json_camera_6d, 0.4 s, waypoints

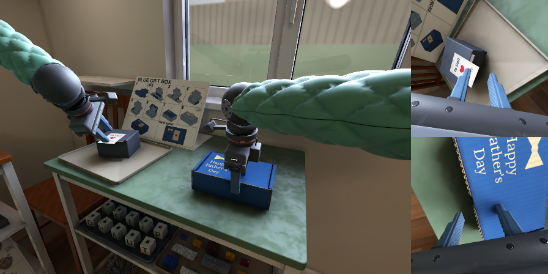R 87 111 510, 5 85 52, 38 -49 78, 59. L -315 -11 621, 9 52 85, 4 85 -52, 32. Base. Camera 1121, 2 -93 -37
{"right": {"position": [0.087, 0.111, 0.510], "rotation": [-0.925, -0.157, 0.347, 0.378, -0.495, 0.783], "gripper": 0.059}, "left": {"position": [-0.315, -0.011, 0.621], "rotation": [0.995, -0.078, -0.059, 0.036, 0.852, -0.522], "gripper": 0.032}, "base": [0.000, 0.000, 0.000]}

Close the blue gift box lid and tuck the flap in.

{"right": {"position": [0.087, 0.111, 0.511], "rotation": [-0.925, -0.156, 0.347, 0.377, -0.493, 0.784], "gripper": 0.058}, "left": {"position": [-0.346, -0.012, 0.644], "rotation": [0.997, 0.044, -0.060, -0.070, 0.838, -0.541], "gripper": 0.032}, "base": [0.000, 0.000, 0.000]}
